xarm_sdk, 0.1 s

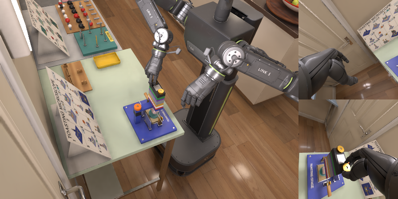R 406 7 247, -2 -1 -100, 85 52 -2, 19, tips 12 25 104, 20 56 105, 5 56 105, -8 34 49, -18 34 44. L 472 281 419, 0 0 -100, -100 4 0, 33, tips 13 -8 105, 12 -70 105, 5 -37 62, -9 -34 56, -18 -32 50. Base. Camera 926 605 1046, -41 -50 -76, -81 58 6
right.set_servo_cartesian([406.1, 6.9, 247.2, -178.7, 0.1, 121.6])
right.set_gripper_position(196)
right.move_thumb(12.2, 24.6, 104.1)
right.move_index(20.3, 55.9, 105.2)
right.move_middle(4.9, 55.7, 104.8)
right.move_ring(-7.9, 34.1, 49.1)
right.move_little(-17.9, 34.0, 44.1)
left.set_servo_cartesian([471.6, 280.6, 419.2, 179.8, -0.1, -92.3])
left.set_gripper_position(347)
left.move_thumb(13.0, -7.9, 104.5)
left.move_index(12.4, -70.2, 105.3)
left.move_middle(5.5, -36.7, 62.1)
left.move_ring(-8.6, -33.7, 55.7)
left.move_little(-18.2, -32.5, 49.9)
base.move(0.0, 0.0, 0.0)

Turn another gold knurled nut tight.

right.set_servo_cartesian([407.3, 7.8, 247.5, -179.6, 0.2, 87.1])
right.set_gripper_position(43)
right.move_thumb(14.2, 38.7, 99.7)
right.move_index(19.0, 48.6, 103.4)
right.move_middle(4.6, 49.0, 102.3)
right.move_ring(-7.9, 34.1, 48.4)
right.move_little(-17.7, 34.1, 43.9)
left.set_servo_cartesian([471.3, 280.4, 419.5, 179.9, -0.1, -92.4])
left.set_gripper_position(344)
left.move_thumb(12.9, -8.3, 104.5)
left.move_index(12.4, -70.3, 105.3)
left.move_middle(5.5, -36.7, 62.2)
left.move_ring(-8.6, -33.7, 55.9)
left.move_little(-17.4, -32.3, 49.3)
base.move(-0.2, 0.0, 0.0)
